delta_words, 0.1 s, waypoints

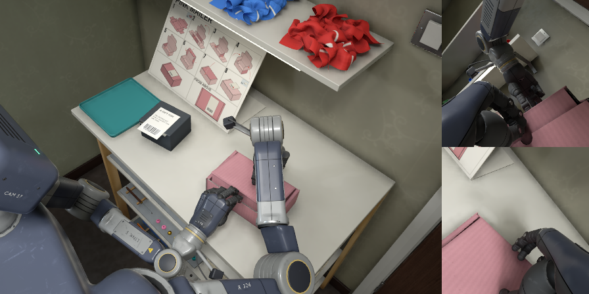R 143 834 627, -12 97 -22, 49 25 83, 58, tips 15 13 125, 24 91 126, 7 81 124, -10 40 64, -21 39 58. L 77 838 551, 58 36 73, -22 93 -28, 0, tips 14 -40 124, 23 -46 124, 6 -49 124, -10 -41 60, -22 -40 55. Base. Camera 925, 3 76 65, 100 -4 0

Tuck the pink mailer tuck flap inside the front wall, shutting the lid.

R right 1 down 7 near 3 tipaway 1 tipright 1 close 25t501516498i500489500m500494499r500500499l501501498 L left 4 down 1 near 3 tipaway 0t500496498i501497501m500499501r500500500l500500500 B500500500
